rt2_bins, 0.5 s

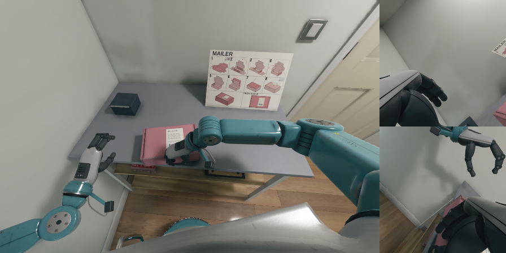R 367 -14 61, 0 0 -100, 22 97 0, 23, tips 15 28 124, 21 66 125, 4 66 126. L 427 207 157, 80 -21 -56, -54 15 -83, 50, tips 15 -14 124, 21 -79 125, 4 -80 125. Base. Camera 134 -15 579, 61 -12 -78, -19 -98 0

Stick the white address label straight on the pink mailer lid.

0 148 127 142 128 128 128 193 128 128 128 128 128 128 128 128 128 128 128 128 128 128 128 121 128 128 128 128 128 128 128 128 128 128 128 128
